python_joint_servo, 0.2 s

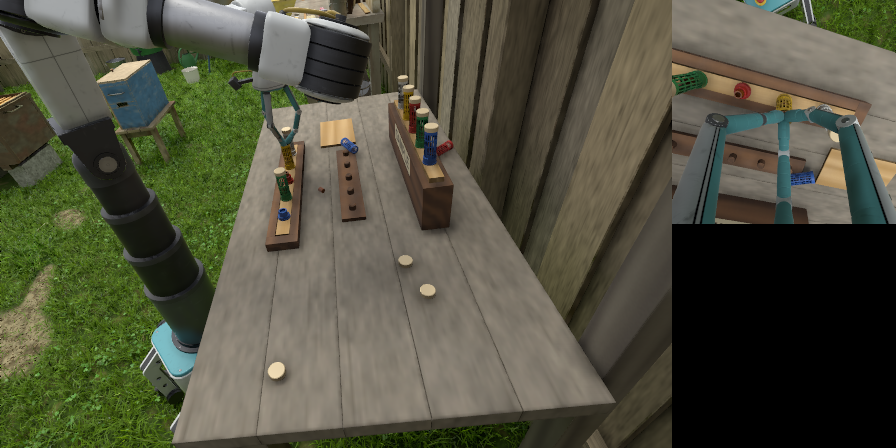R joints 62 44 -83 135 66 -95 54, 393 -94 903, 0 0 -100, 82 57 1, 0, tips 0 -7 198, 6 3 198, -6 3 198. Torso joints 427. Base. Camera -51 -857 1316, 46 62 -63, 73 -67 -12
arm.servo_j([1.081, 0.765, -1.448, 2.358, 1.152, -1.658, 0.942])
arm.gripper.move(0.000)
arm.move_thumb(0.000, -0.007, 0.198)
arm.move_index(0.006, 0.003, 0.198)
arm.move_middle(-0.006, 0.003, 0.198)
torso.move(0.427)
base.move(0.000, 0.000, 0.000)

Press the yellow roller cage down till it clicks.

arm.servo_j([1.089, 0.766, -1.456, 2.362, 1.157, -1.657, 0.948])
arm.gripper.move(0.017)
arm.move_thumb(0.000, -0.015, 0.200)
arm.move_index(0.013, 0.007, 0.200)
arm.move_middle(-0.013, 0.007, 0.199)
